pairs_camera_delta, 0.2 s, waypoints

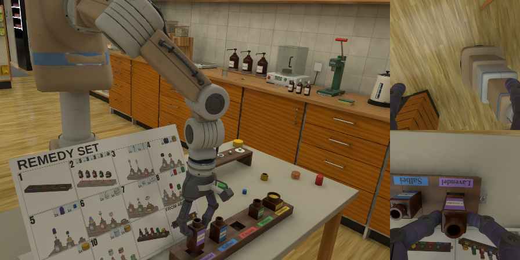R 4 227 735, -6 94 33, -73 18 -66, 26, tips 0 -23 145, 0 20 145. L -256 -397 1481, -7 94 33, 46 32 -83, 126, tips 0 75 146, 0 -74 147. Base. Camera 547, 6 -94 -33

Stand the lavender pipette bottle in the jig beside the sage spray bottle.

R: position x=+0 y=+1 z=-1 rotation rx=+0.0 ry=+0.1 rz=+0.0 grip=-15 thumb thumb_x=+0 thumb_y=+17 thumb_z=-6 index index_x=+0 index_y=-25 index_z=-10 | L: rotation rx=+0.0 ry=+0.0 rz=-0.1 | base forward=+0 left=+0 turn_left=+0.0
